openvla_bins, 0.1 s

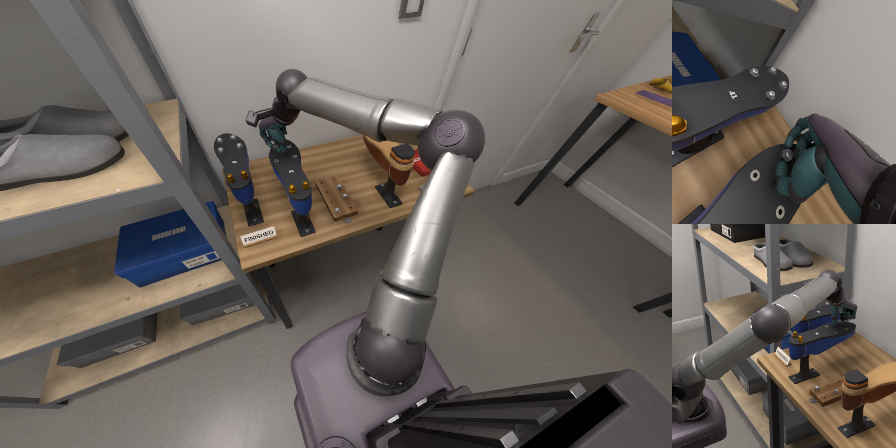R -179 -220 748, 2 62 79, -71 -55 45, 12, tips 17 28 106, 18 67 108, 7 44 70, -10 40 62, -22 39 56. Base. Camera 626, 0 -61 -79

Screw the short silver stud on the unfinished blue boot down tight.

128 128 128 128 107 100 30 128 130 128 128 126 128 128 128 130 128 128 130 128 128 129 128 128 128
